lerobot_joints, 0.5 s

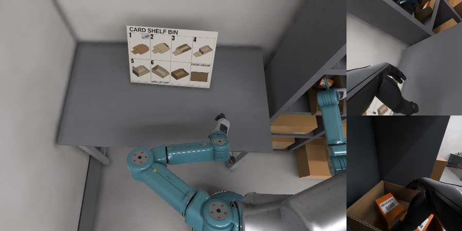R joints 47 12 -16 72 -25 -85 111, 666 -364 96, 59 -4 -81, -5 -100 1, 96, tips 16 -25 117, 22 115 118, 4 115 120. L joints 69 58 -82 141 21 -81 53, 431 198 133, 27 25 -93, -88 45 -13, 66, tips 15 -6 124, 21 -87 126, 4 -87 126. Torso joints 315. Base. Camera 74 361 1167, 37 2 -93, 4 -100 -1
{"right_j1.pos": 46.9, "right_j2.pos": 12.1, "right_j3.pos": -16.1, "right_j4.pos": 71.5, "right_j5.pos": -24.7, "right_j6.pos": -84.8, "right_j7.pos": 111.3, "right_grip.pos": 100, "right_thumb_x.pos": 16.3, "right_thumb_y.pos": -24.6, "right_thumb_z.pos": 116.6, "right_index_x.pos": 21.9, "right_index_y.pos": 114.5, "right_index_z.pos": 118.5, "right_middle_x.pos": 4.4, "right_middle_y.pos": 115.1, "right_middle_z.pos": 120.1, "left_j1.pos": 68.7, "left_j2.pos": 58.1, "left_j3.pos": -82.1, "left_j4.pos": 141.2, "left_j5.pos": 20.8, "left_j6.pos": -80.7, "left_j7.pos": 52.9, "left_grip.pos": 69, "left_thumb_x.pos": 14.8, "left_thumb_y.pos": -5.8, "left_thumb_z.pos": 124.5, "left_index_x.pos": 20.8, "left_index_y.pos": -87.3, "left_index_z.pos": 125.5, "left_middle_x.pos": 3.8, "left_middle_y.pos": -87.3, "left_middle_z.pos": 125.7, "t1.pos": 314.6, "forward.pos": 0.0, "left.pos": 0.0, "turn_left.pos": 0.0}

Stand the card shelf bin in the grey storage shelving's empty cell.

{"right_j1.pos": 55.8, "right_j2.pos": 8.9, "right_j3.pos": -17.4, "right_j4.pos": 50.7, "right_j5.pos": -26.2, "right_j6.pos": -74.0, "right_j7.pos": 116.4, "right_grip.pos": 100, "right_thumb_x.pos": 14.5, "right_thumb_y.pos": -6.8, "right_thumb_z.pos": 122.6, "right_index_x.pos": 20.6, "right_index_y.pos": 85.6, "right_index_z.pos": 124.4, "right_middle_x.pos": 5.1, "right_middle_y.pos": 97.3, "right_middle_z.pos": 123.0, "left_j1.pos": 68.7, "left_j2.pos": 58.2, "left_j3.pos": -82.1, "left_j4.pos": 141.1, "left_j5.pos": 20.7, "left_j6.pos": -80.5, "left_j7.pos": 52.9, "left_grip.pos": 69, "left_thumb_x.pos": 15.0, "left_thumb_y.pos": -5.1, "left_thumb_z.pos": 124.5, "left_index_x.pos": 20.8, "left_index_y.pos": -87.4, "left_index_z.pos": 125.5, "left_middle_x.pos": 3.9, "left_middle_y.pos": -86.6, "left_middle_z.pos": 125.7, "t1.pos": 314.9, "forward.pos": 0.0, "left.pos": 0.0, "turn_left.pos": 0.0}
